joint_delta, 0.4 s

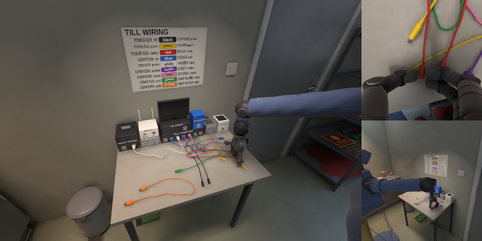R joints 109 65 -128 108 -71 -7 149, 664 -563 809, 4 -15 -99, 94 -32 9, 16, tips 0 -20 159, 15 19 160, -15 18 161. Torso joints 663. Base. Head -17 32. Camera 141 -35 1501, 81 -24 -54, -29 -96 0

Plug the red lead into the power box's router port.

R488483509495479541555499t500500500i500499500m500500500 B500500500
